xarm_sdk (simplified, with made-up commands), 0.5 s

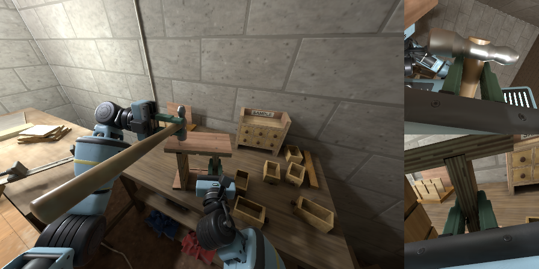R 538 -78 973, 99 -15 2, -15 -99 -1, 18. L 513 33 1144, -34 -94 -1, 11 -5 99, 24. Base. Head -4 35. Camera 201 -7 1330, 82 -6 -57, -7 -100 0
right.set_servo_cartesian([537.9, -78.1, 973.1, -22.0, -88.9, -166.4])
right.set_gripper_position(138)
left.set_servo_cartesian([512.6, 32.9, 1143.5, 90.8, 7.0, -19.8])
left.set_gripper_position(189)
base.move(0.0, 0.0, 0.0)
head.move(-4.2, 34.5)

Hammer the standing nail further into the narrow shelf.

right.set_servo_cartesian([538.8, -78.2, 970.6, -32.1, -89.2, -156.2])
right.set_gripper_position(0)
left.set_servo_cartesian([507.9, 34.5, 1095.1, 88.2, 5.2, -19.6])
left.set_gripper_position(0)
base.move(0.2, -0.1, 0.0)
head.move(-4.1, 34.5)
